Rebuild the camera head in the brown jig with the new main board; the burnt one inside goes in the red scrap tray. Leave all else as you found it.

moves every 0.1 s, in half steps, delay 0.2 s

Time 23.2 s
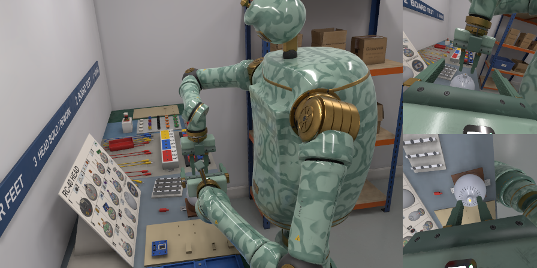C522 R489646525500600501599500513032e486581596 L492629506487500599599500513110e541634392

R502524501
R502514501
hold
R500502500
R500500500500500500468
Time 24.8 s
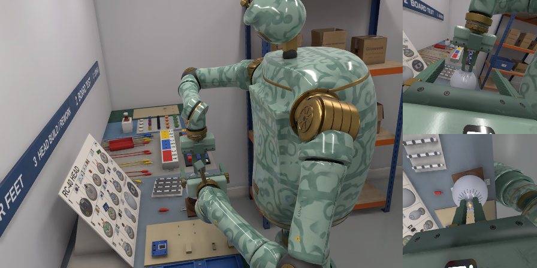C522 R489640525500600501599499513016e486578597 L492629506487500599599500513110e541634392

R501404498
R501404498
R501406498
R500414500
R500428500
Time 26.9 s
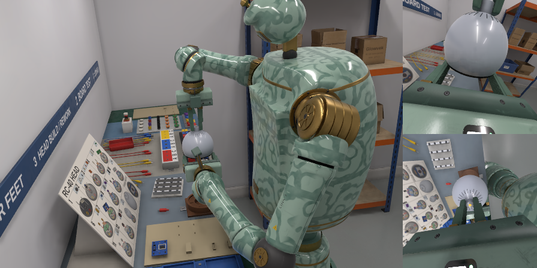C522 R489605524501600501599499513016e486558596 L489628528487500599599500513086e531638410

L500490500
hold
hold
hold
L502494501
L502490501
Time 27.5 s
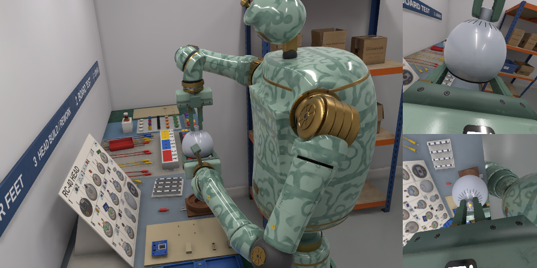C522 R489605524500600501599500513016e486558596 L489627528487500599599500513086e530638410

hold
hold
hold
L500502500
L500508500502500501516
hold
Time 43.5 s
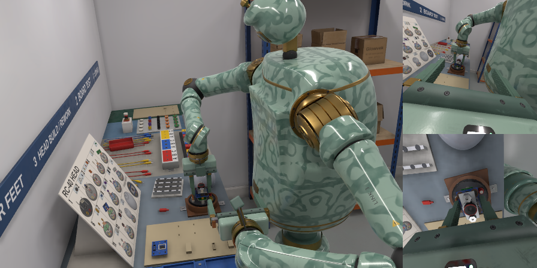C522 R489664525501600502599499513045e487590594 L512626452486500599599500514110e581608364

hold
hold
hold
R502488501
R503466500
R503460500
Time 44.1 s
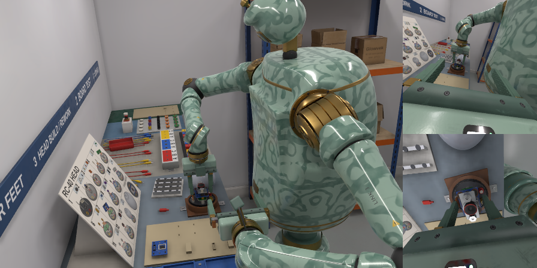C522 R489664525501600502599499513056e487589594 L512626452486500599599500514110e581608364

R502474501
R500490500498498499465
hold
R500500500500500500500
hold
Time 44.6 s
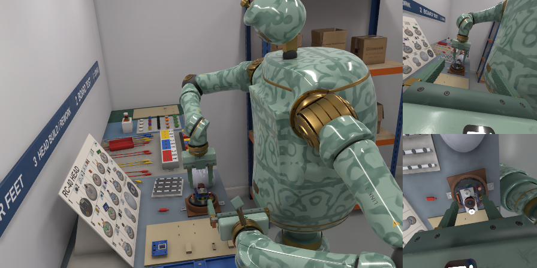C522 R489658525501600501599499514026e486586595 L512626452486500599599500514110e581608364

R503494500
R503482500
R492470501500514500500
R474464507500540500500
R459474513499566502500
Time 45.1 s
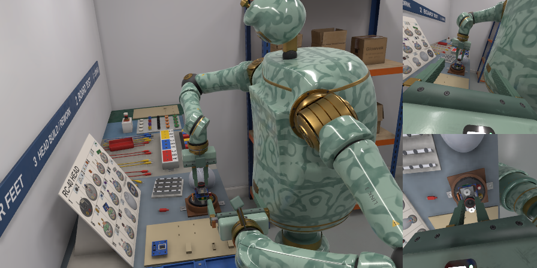C522 R489655525501600502599499510024e486585595 L512626452486500599599500514110e581608364

R448494517499586502500
R443512516499594502500
R442524517502598501500
R441536519502598501500
R441546519500598503500
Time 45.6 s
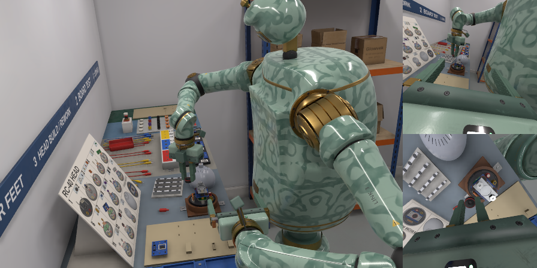C522 R476654528501600501580500441024e490587598 L512626452486500599599500514110e581608364

R445560517500592503500
R451574517500582503500
R464578512500558503500
R482568506500530503500
R496548502
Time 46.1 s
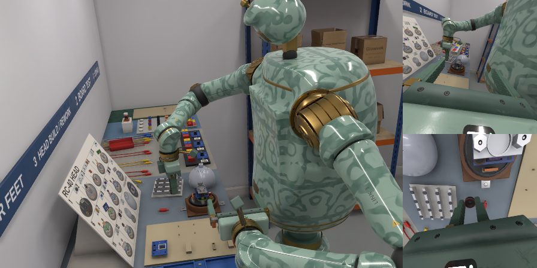C522 R463670533501600501518501402024e492599596 L512626452486500599599500514110e581608364

R500526500502502501500
R501510498
R500502500
hold
hold
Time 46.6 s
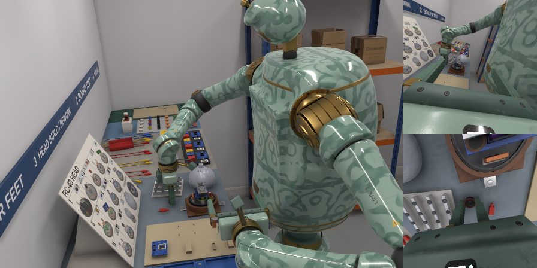C522 R462677533500600502513502401024e493602595 L512626452486500599599500514110e581608364

hold
R500500500500498500511
hold
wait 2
R503496500
R501488498
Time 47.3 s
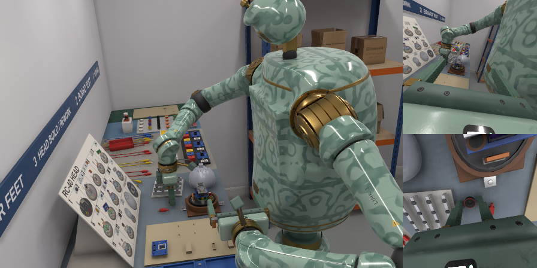C522 R462677533501600502514502401035e493602595 L512626452486500599599500514110e581608364

R501476498500504500489
R509456495500522500500
R522442489499544502500
R534442484499568502500
R542450480500584500500
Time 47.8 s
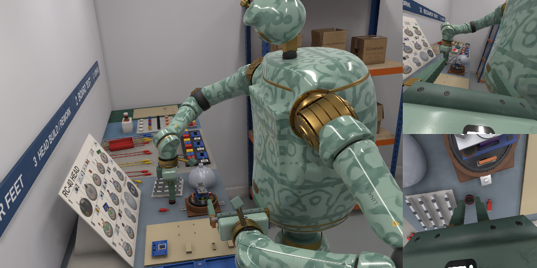C522 R465667531500600501492501400024e493600596 L512626452486500599599500514110e581608364

R543458478500592500500
R542464477499594502500e503508497
R545470477499596502500e497500495
R545472477500596500500e491494492
R543476478500594500500e488492490
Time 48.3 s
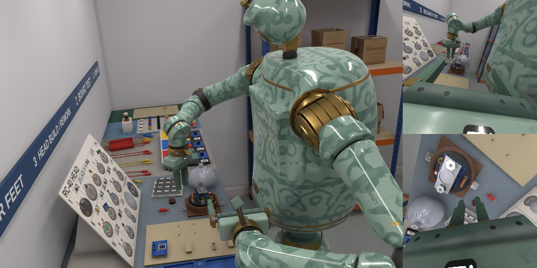C522 R475658526499600501427500432024e494601596 L512626452486500599599500514110e581608365

R543480478500594500500e486494489
R545484480500594500500e491508485
R545488480498592499500e499524482
R538500482498578499500
R529512487500562500500
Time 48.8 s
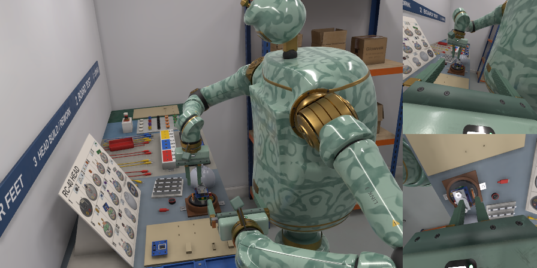C522 R487653520500600501401500516024e491602593 L512626452486500599599500514110e581608365

R516514493500536500500
R507508498
hold
hold
hold
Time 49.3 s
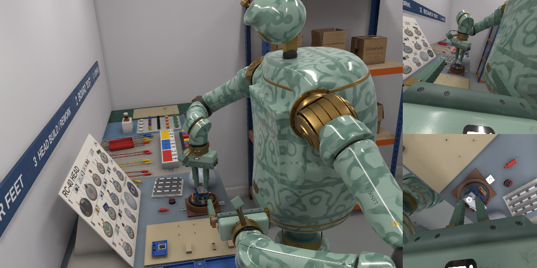C522 R490655519500600501407500537024e493607591 L512626452486500599599500514110e581608365

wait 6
R501502496499496502500
R501506493497490500500
R502508494497492500500
R501508498
R500508500
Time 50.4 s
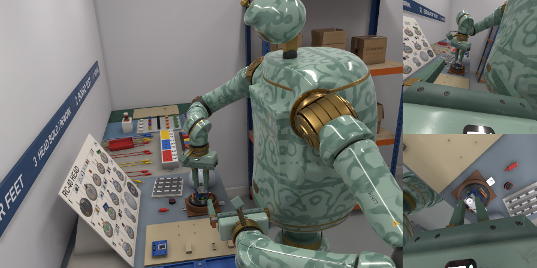C522 R490656518500600500406500533024e493607591 L512626452486500599599500514110e581608365

R500506500
R500504500
R502502501500500500484
hold
hold
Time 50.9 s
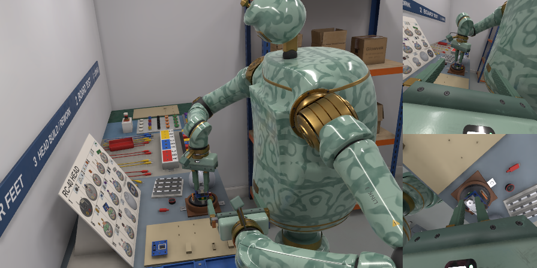C522 R490658518500600499406500533016e494608591 L512626452486500599599500514110e581608365

R500500500
hold
R500502500
R500502500500496500500
R500504500500476500500
R500504500500450500500
R500504500500420500500
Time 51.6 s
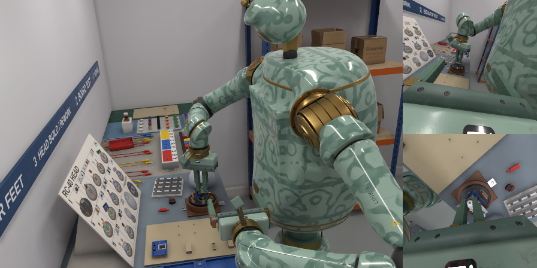C522 R490658518500600499404500527013e494608591 L512626452486500599599500514110e581608365

R500504500500396500500e472454500
R502504501500384500500
R502502501502382501500
R502502501502382501500
R502502501500382500500e478456492
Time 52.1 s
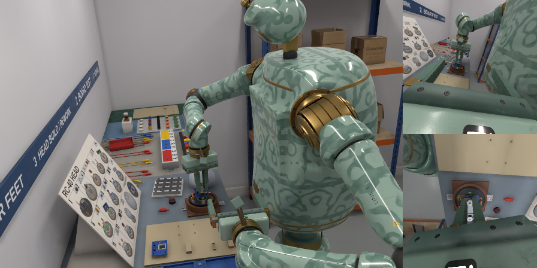C522 R490658518501600500424500435013e488598591 L512626452486500599599500514110e581608364

R502502501501382498500
R500502503501382498500
R499502502500382500500
R499502502500382500500
R500502500500384500500
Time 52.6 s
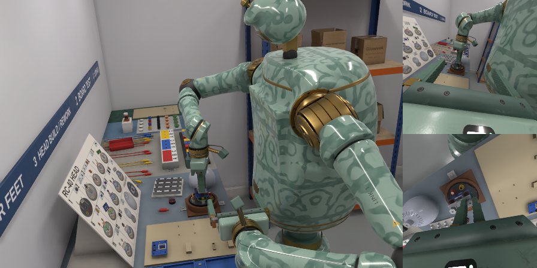C522 R490658518502600500509500400013e483587589 L512626452486500599599500514110e581608365

R500502500500384500500
R500502500500382500500
R500502500500382500500
R500502500500382500500
R500502500501382498500
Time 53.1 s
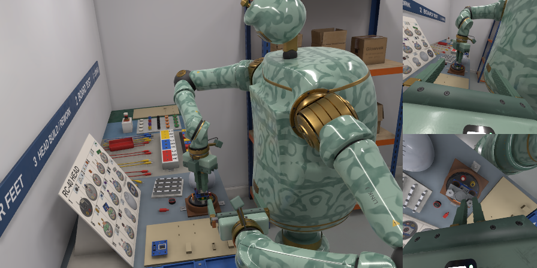C522 R490658519501600502594500467013e479578585 L512626452486500599599500514110e581608365

R500502500501382498500
R498502499498384499500
R500502497498384499500
R500502497500382500500
R501502498500382500500
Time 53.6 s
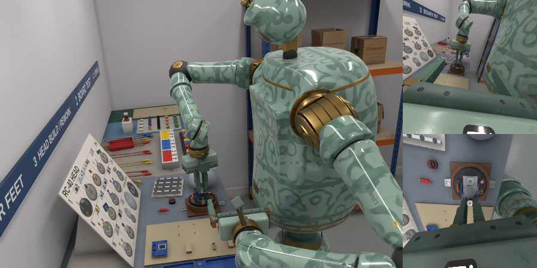C522 R490658519500600501582499557013e476568580 L512626452486500599599500514110e581608365

R501502498500382500500
R501502498501384498500e495484483
R501500498501390498500e498496496
R501500498500430500500
R501500498500472500500
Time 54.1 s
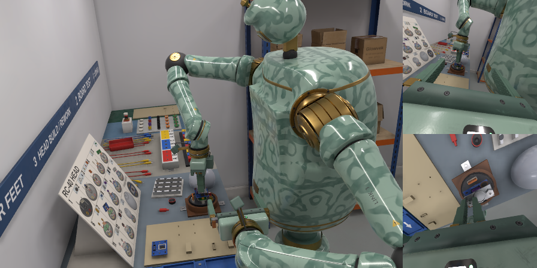C522 R490658519500600501486499599013e475561575 L512626452486500599599500514110e581608365

hold
hold
R501500498498500499510
R501500498498500499509
hold
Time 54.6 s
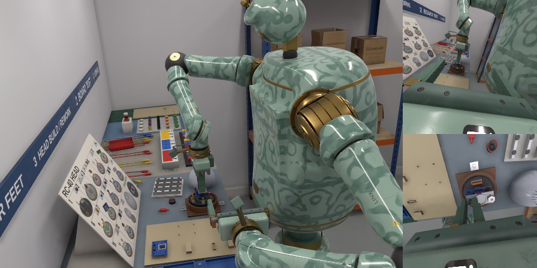C522 R490658518500600501481499598013e475561575 L512626452486500599599500514110e581608365

R502500501
R502500501500508500500
R500500503502548501500
R497500503500592503500
R499500504500616503500
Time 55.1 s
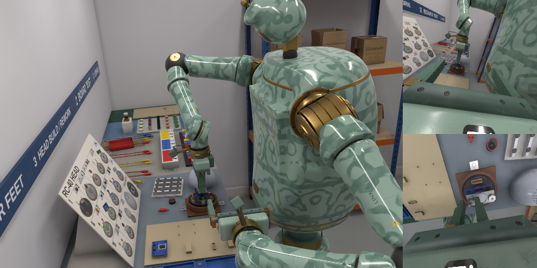C522 R490658518500600501494499600022e475562576 L512626452486500599599500514110e581608365

R500500503499622502500
R502500501500624500500
R502500501500622500500
R502500501499622502500
R503500500499622502500
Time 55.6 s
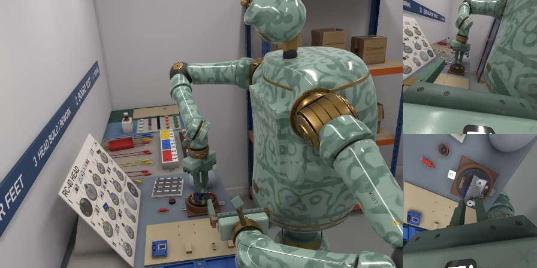C522 R490658519500600502585499553022e478573583 L512626452486500599599500514110e581608365

R503500500499620502500
R500500500500620500500
R501500498500622500500
R501500498500622500500
R503500500502622501500
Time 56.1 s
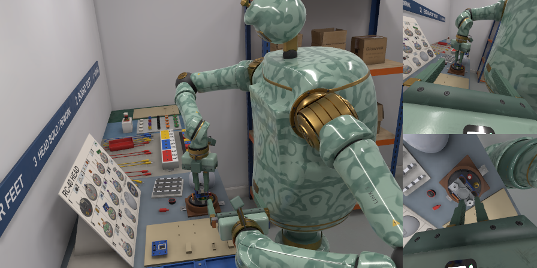C522 R490658519502600501586499449022e482585588 L512626452486500599599500514110e581608365

R501500498502622501500
R501500498499622502500
R500500500499620502500
R502500501500620500500
R500500500500622500500
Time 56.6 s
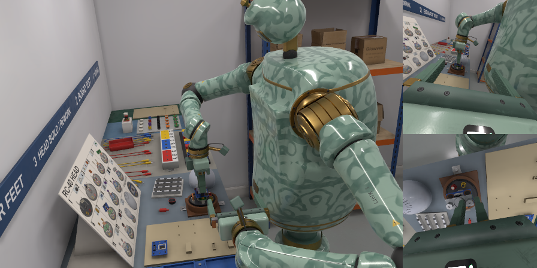C522 R490658518501600500495500400022e487595591 L512626452486500599599500514110e581608365

R500500497500622500500e511524499
R500500497502620501500e501508498
R498498499502620501500e503508500
R500498500500622500500
R500500500500622500500
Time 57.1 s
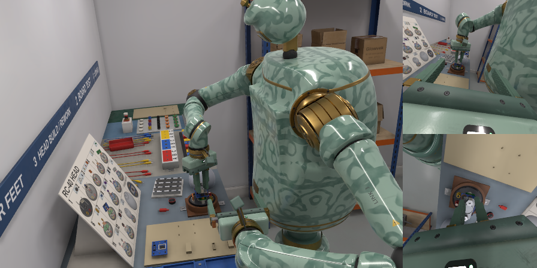C522 R490658518501600500409500458022e490601591 L512626452486500599599500514110e581608365

R500500500500614500500
R499500502499574502500
hold
R500500500500504500500
hold
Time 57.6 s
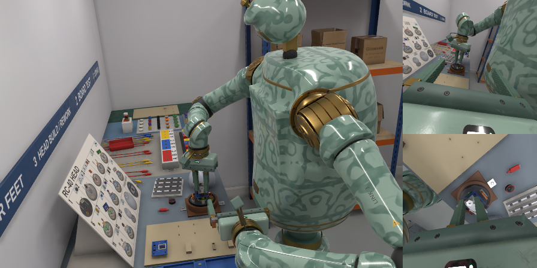C522 R490658518500600499406500533022e494608591 L512626452486500599599500514110e581608365

R500500500500500500488
hold
hold
hold
R502500501500492500500
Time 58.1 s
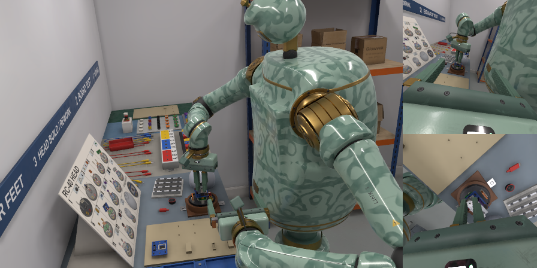C522 R490658518500600499406500533014e494608591 L512626452486500599599500514110e581608365

R502502501502450501500
R503502500502406501500
R503502500501384498500
R502502501501380498500e474456500
R502502501500378500500
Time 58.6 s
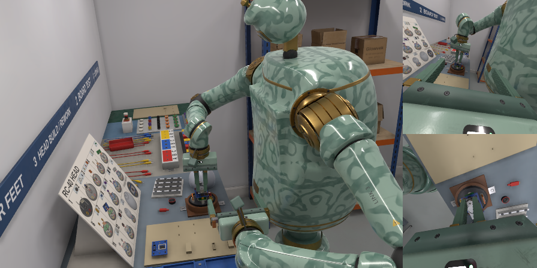C522 R490658518500600499402500479014e491603591 L512626452486500599599500514110e581608365

R502502501500378500500
R502502501500378500500
R502502501500378500500
R500502500500378500500
R500500500500378500500
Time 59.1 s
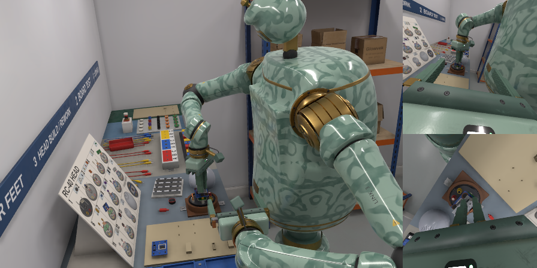C522 R490658518501600500473500404014e486592590 L512626452486500599599500514110e581608365

R500500500500378500500
R499500502500378500500e480456484
R499500502500378500500
R499500502500378500500
R500500500500378500500
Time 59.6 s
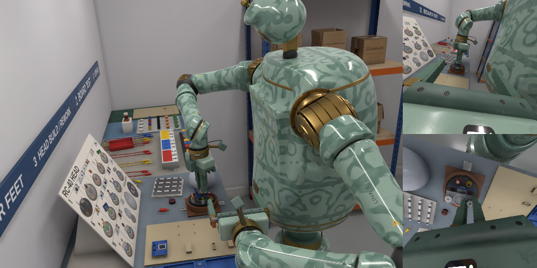C522 R490658519501600501573500432014e481582587 L512626452486500599599500514110e581608365

R500500500502378501500
R500500500500378500500
R500500500501378498500
R500500500501380498500e486452473
R498500499501378498500
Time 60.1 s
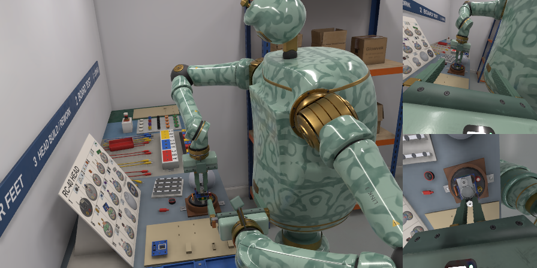C522 R490658519500600502594499534014e477571582 L512626452486500599599500514110e581608365

R500500500501378498500
R498500499500378500500
R500498500500380500500e497478482
R500498500500386500500e500494497
R500498500500426500500
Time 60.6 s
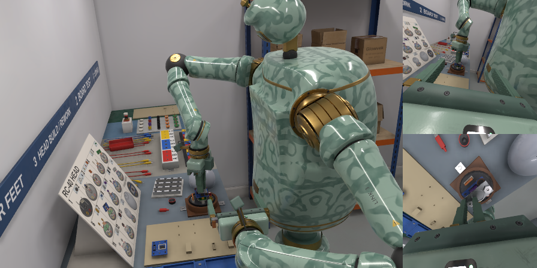C522 R489658519499600501514499599014e475561575 L512626452486500599599500514110e581608365

hold
hold
R500498500
R500498500500500500510
R500498500500500500508
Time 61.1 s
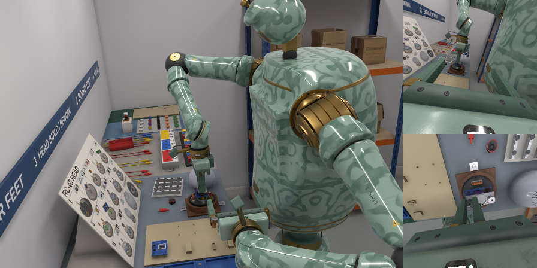C522 R489658519499600501481499598014e475561575 L512626452486500599599500514110e581608364

hold
hold
R500500500500508500500
R500500500500548500500
R502500501500592500500
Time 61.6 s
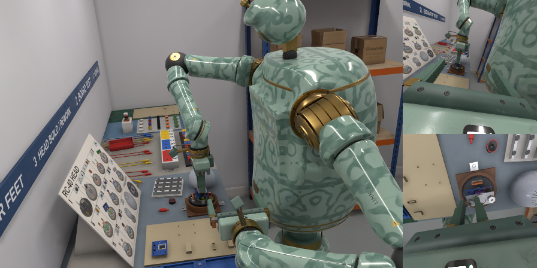C522 R489658519499600501483499599022e475561576 L512626452486500599599500514110e581608364

R502500501500616500500
R502500501500622500500
R502498501500622503500
R502498501500622503500
R502500501499622502500
